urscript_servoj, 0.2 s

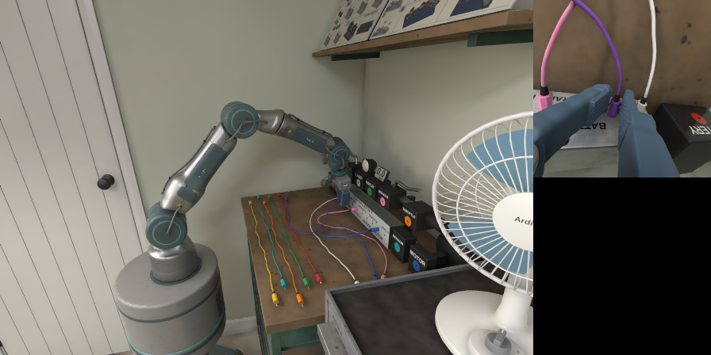R joints -10 36 83 17 47 0, 693 168 44, 20 26 -94, -1 97 26, 16. Torso joints 59. Base. Camera 268 -860 568, 11 93 -35, 99 -14 -7
servoj([-0.1685, 0.6302, 1.4518, 0.3031, 0.8264, 0.0012])
rq_move(210)
set_torso([0.059])
set_base([0.000, 0.000, 0.0000])

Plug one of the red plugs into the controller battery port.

servoj([-0.1517, 0.5420, 1.5138, 0.2873, 0.8420, 0.0987])
rq_move(211)
set_base([0.000, 0.000, 0.0001])
